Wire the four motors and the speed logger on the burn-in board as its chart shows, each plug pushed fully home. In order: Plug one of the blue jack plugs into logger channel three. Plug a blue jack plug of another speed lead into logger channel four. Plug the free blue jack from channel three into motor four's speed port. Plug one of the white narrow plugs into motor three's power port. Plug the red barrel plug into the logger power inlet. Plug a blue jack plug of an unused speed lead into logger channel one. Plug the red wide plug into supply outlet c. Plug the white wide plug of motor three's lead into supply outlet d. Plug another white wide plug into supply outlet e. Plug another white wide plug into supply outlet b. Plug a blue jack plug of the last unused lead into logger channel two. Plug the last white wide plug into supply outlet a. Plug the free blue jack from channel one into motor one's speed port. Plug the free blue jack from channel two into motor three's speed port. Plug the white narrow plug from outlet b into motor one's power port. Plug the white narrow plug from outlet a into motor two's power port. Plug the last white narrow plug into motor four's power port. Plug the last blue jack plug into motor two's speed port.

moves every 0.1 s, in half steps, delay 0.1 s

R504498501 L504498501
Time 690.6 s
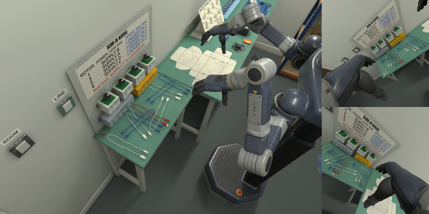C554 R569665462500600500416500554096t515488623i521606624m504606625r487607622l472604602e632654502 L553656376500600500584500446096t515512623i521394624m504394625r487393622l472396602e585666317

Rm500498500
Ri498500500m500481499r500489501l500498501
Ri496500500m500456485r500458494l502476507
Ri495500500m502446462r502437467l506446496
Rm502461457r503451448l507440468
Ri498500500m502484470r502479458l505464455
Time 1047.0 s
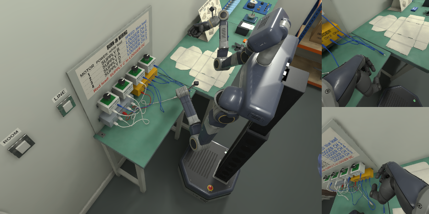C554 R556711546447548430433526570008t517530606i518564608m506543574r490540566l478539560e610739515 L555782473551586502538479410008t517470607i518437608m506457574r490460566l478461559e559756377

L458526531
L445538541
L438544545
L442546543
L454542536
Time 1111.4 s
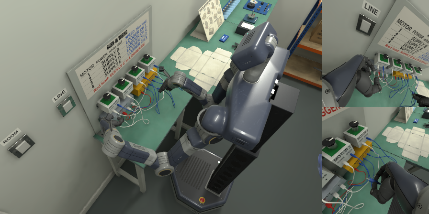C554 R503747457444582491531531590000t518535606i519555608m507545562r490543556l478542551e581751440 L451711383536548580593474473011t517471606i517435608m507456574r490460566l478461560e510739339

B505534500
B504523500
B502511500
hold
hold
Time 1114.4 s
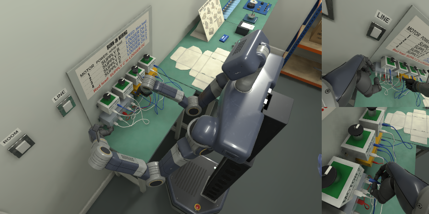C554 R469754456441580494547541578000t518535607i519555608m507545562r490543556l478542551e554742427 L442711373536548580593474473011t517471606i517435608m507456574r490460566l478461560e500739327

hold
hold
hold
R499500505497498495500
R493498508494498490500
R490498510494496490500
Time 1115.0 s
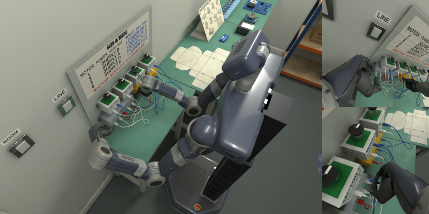C554 R469754456443582492548540578000t518535606i519555608m507545562r490543556l478542551e551740427 L443711373536548580593474473011t517471606i517435608m507456574r490460566l478461560e500739326

R493500511492496491500
R495498507
R497496506
R499498505
R498500504
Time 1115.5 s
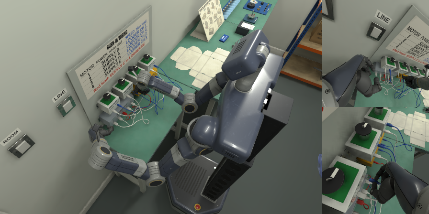C554 R466754458448584488548541577000t518535606i519555608m507545562r490543556l478542551e548737429 L442711373536548580593474473011t517471606i517435608m507456574r490460566l478461560e500739326

R498500504
R498498504
hold
R499498503
hold
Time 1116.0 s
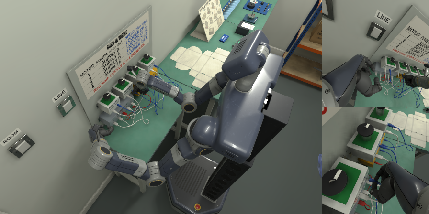C554 R465754459448584488548541577000t518535606i519555608m507545562r490543556l478542551e547736429 L442711373536548580593474473011t517471606i517435608m507456574r490460566l478461560e500739327

hold
hold
R500498500501500502500t501509496i502491495m500500501
R498498501503502505500t502513493i503487492
R497498502505504509500t502516491i503485490
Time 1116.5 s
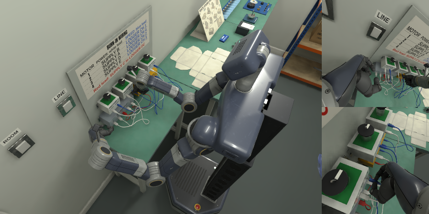C554 R465754459446584489548541577000t518536606i519555608m507545563r490543556l478542551e547736429 L443711373536548580593474473011t517471606i517435608m507456574r490460566l478461560e500739327

R495496503506504510500t502518490i504483488
R492496507t503520488i505481486
R491496508t503522486i505479483
R491496508t504522485i506478482
R489496509501502502500
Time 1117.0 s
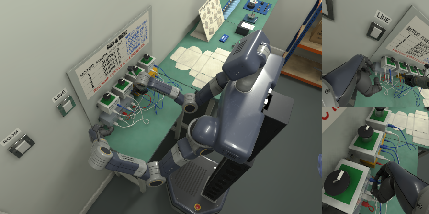C554 R463754460443582492548541578000t517537606i519556608m507545563r490543556l478542551e548737429 L443711373536548580593474473011t517471606i517435608m507456574r490460566l478461560e500739327

R487496510t504522485
R486494512
hold
hold
R494496506
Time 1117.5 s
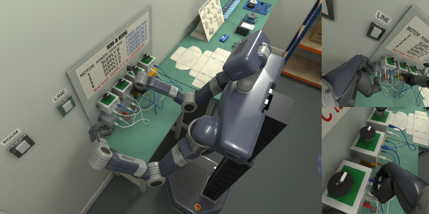C554 R462754461443582493549541577000t517537606i518556608m507545563r490543556l478542551e547736429 L443711373536548580593474473011t517471606i517435608m507456574r490460566l478461560e500739327

hold
Rt503517490i504482487
R498498504500500500500t501506497i501493496
R503498501t500499500i500501500
Rt500498500i500502500
Rt500496501i499503500
R503492498t500496500i499504500
R510484497t501495500i500506499m500499505r500498504l501498502
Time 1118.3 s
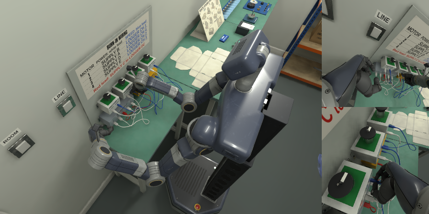C554 R462754461443582493549540577002t517534606i518558608m507545563r490543556l478542551e547736429 L442711373537548580593474473011t517471606i517435608m507456574r490460566l478461560e500739327

R515472494t501499500i500503500m500500506r500499504l500499503
R522466490i500501500m500500506r500498507l501498505
R532466484m500500506r500500504l500500504
R544470479m500499505r500501503l500500502
R552470486501494502500r500500502l500500502
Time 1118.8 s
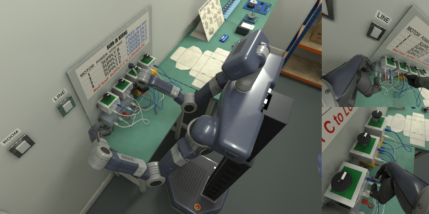C554 R467746457443582493549540577007t517531606i518563608m507544572r490541563l478540556e548737427 L442711373536548580593474473011t517471606i517435608m507456574r490460566l478461560e500739327

R560470500505486504500r500499503
R573464522507478508500
R582458542509472511500l501500501
R584460553510468513500
R581462559509464516500m500500501
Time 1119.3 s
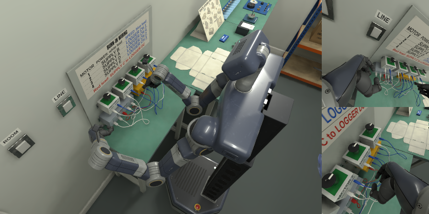C554 R484737460440579488533539586006t518532606i518563608m507543574r490540566l478540558e557744430 L443711373537548580593474473011t517471606i517435608m507456574r490460566l478461560e500739327

R574462564507462517500l500499501
R570462566508462518500
R569464567507462519500
R567466568504460519500
R563466570502460520500
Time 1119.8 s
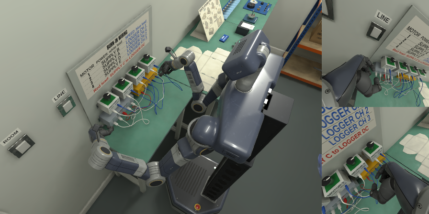C554 R506726479435569468490534594006t518532606i518563608m507543574r490540566l478539559e566749441 L443711373536548580593474473011t517471606i517435608m507456574r490460566l478461560e500739326

R560466567500462521500
R548472558498468517500e492482562
R536478546499474514500e523492572
R533482541500478512500e548498574
R534480543497478511500e551492572
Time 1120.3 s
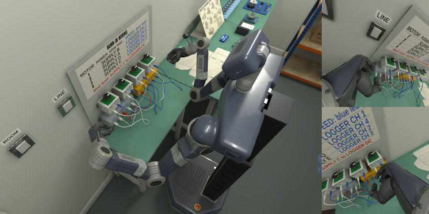C554 R519718494437559449457529586006t518532606i518563608m507543574r490540566l478539559e570746460 L442711373536548580593474473011t517471606i517435608m507456574r490460566l478461560e500739326

R536476553495476512500e549482576
R534478559495476512500e544478572
R526480552495478512500e529476557
R513484539496484509500e516478539
R501490525497490506500e510486524
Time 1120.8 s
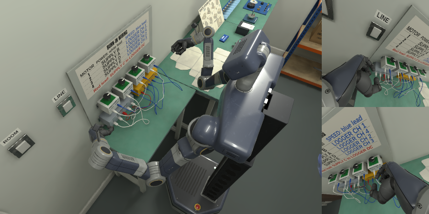C554 R526712507444551434438527574006t518532606i518563608m507543574r490540566l478539559e579742475 L443711373536548580593474473011t517471606i517435608m507456574r490460566l478461560e500739326

R495496512499494505500e506492515
R498498504
R502498499500500500500
hold
hold
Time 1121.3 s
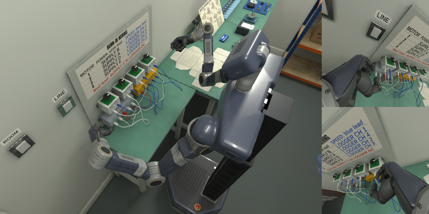C554 R526711510446548431433526570006t518532606i518563608m507543574r490540566l478539559e580739479 L443711373536548580593474473011t517471606i517435608m507456574r490460566l478461560e500739326

hold
hold
R501500497
hold
R501498497
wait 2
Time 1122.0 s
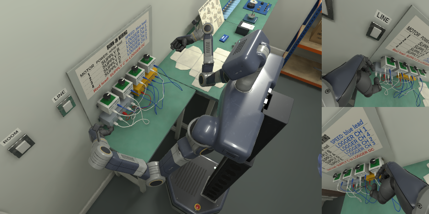C554 R526711510446548431433526570006t518532606i518563608m507543574r490540566l478539559e580740478 L443711373536548580593474473011t517471606i517435608m507456574r490460566l478461560e500739326

hold
hold
hold
hold
hold
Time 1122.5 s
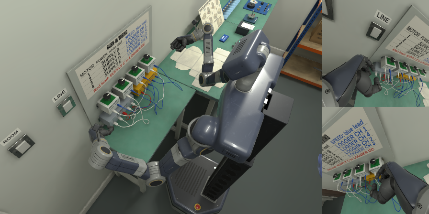C554 R526711510446548431433526570006t518532606i518563608m507543574r490540566l478539559e580740478 L443711373536548580593474473011t517471606i517435608m507456574r490460566l478461560e500739326

done
